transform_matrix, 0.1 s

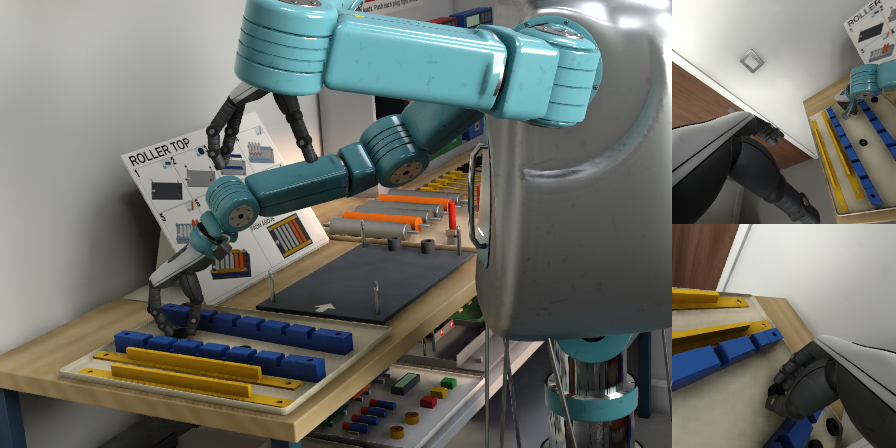R 631 -124 22, 0 0 -100, 100 0 0, 19, tips 15 28 125, 21 62 126, 4 61 125. L 412 89 336, 0 0 -100, -100 0 0, 96, tips 15 12 123, 21 -106 124, 4 -106 125. Base. Camera 69 1482 623, 18 -95 -26, -98 -16 -8
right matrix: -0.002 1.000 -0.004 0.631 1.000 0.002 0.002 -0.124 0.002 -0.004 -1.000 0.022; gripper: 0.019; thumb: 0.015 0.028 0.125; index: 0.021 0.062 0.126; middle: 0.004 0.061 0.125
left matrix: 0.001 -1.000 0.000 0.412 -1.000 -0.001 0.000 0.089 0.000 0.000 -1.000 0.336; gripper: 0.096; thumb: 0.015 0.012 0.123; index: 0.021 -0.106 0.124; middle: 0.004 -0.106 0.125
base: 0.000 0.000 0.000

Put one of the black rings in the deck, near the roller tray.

right matrix: -0.001 1.000 0.000 0.632 1.000 0.001 0.002 -0.124 0.002 0.000 -1.000 0.051; gripper: 0.004; thumb: 0.016 0.034 0.124; index: 0.021 0.059 0.125; middle: 0.004 0.060 0.124
left matrix: 0.001 -1.000 0.000 0.412 -1.000 -0.001 0.001 0.089 -0.001 0.000 -1.000 0.336
